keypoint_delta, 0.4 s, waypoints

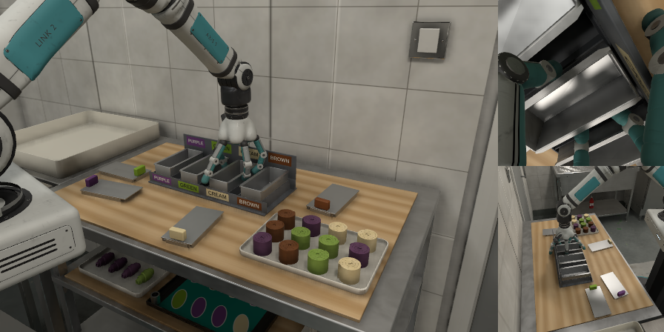R -34 431 1003, 1 100 2, 84 0 -54, 67, tips 0 -44 147, 90 -29 144, 24 33 146, -23 33 147, -104 -33 137. Base. Camera 492, -1 39 92, 100 2 0

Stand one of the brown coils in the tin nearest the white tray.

R500497500487501507512501491t500496500i521493487m504505500r495505500l492497493 B500500500
